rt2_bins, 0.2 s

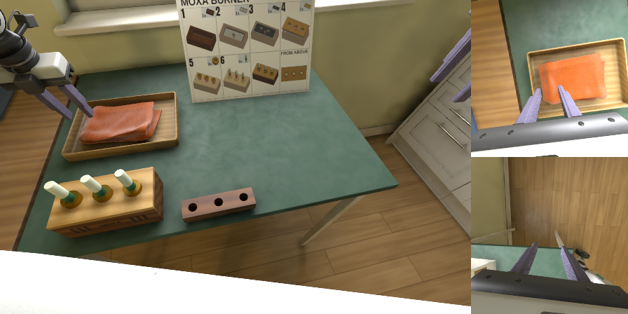R 583 -425 997, 0 0 -100, -97 -22 0, 60. L 514 476 893, 17 5 -98, 28 -96 0, 44. Base. Head 6 55. Camera 142 7 1283, 57 6 -82, 11 -99 0

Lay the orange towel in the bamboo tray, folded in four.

0 128 128 128 128 128 128 135 103 136 155 128 128 128 167 128 128 128 128 128
